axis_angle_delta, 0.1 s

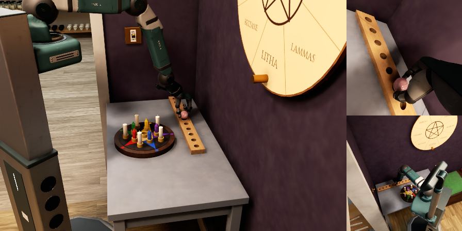R 609 -198 51, -6 -9 -99, 98 -22 -4, 22, tips 15 21 125, 15 71 125, 6 43 71. Base. Camera -519 -1061 782, 68 57 -46, 64 -77 1

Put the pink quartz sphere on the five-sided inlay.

position: -0.1 -0.3 3.6; rotation: -0.99 -0.06 0.09 0.2; gripper: 0.7; thumb: 0.1 1.2 -0.2; index: 0.1 -1.1 -0.2; middle: 0.0 0.0 -0.2
base: 0.0 0.0 0.0
